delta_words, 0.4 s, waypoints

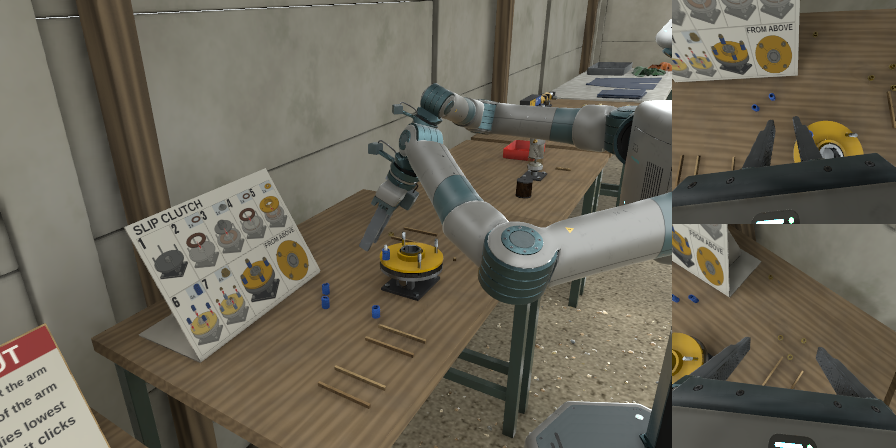R 127 457 1346, -48 88 6, 13 0 99, 122. L 51 482 1037, -40 89 21, 45 -1 89, 34. Base. Camera 628, -2 39 92, 100 5 0

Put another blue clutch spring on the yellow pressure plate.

R right 0 L left 92 down 69 near 46 cw 8 tipleft 1 close 1 B500500500
